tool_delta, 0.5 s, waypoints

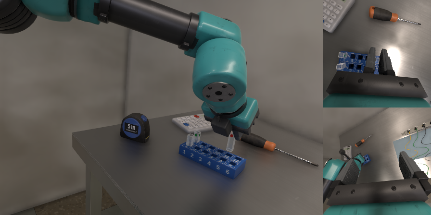R 202 -62 230, 57 63 53, 52 23 -83, 94. L 183 197 494, 44 71 55, 78 0 -63, 12. Camera 284, 3 31 95, 99 -10 0

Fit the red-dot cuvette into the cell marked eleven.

R500500500 L496501505500500500497
